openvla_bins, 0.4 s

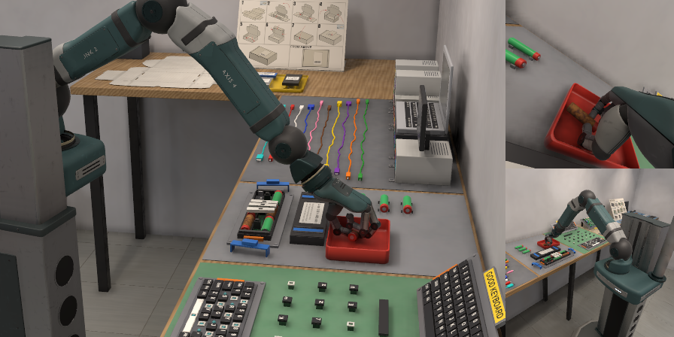R 204 142 1561, 13 91 39, 91 4 -41, 4, tips 19 34 106, 18 60 108, 6 45 63. Base. Camera 681, 0 -94 -35

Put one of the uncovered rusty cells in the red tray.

128 124 127 128 128 128 22 127 110 137 124 147 139 128 128 128 128 128 128
